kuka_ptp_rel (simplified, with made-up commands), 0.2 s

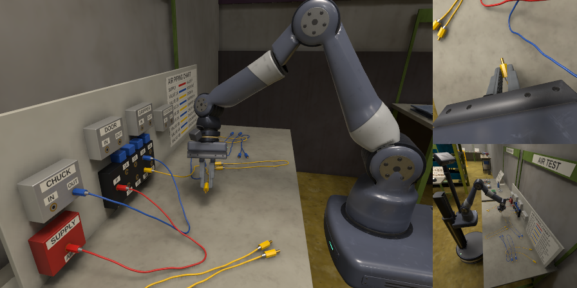R joints 8 40 84 24 65 -118, 515 14 81, -5 37 -93, 99 13 0, 13. Torso joints 505. Base. Camera 343 639 458, 21 -91 -37, -97 -22 0

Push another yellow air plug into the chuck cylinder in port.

PTP_REL {A1 -7.83, A2 -3.17, A3 -1.86, A4 -7.61, A5 -2.26, A6 23.17}
GRIP(0.0)
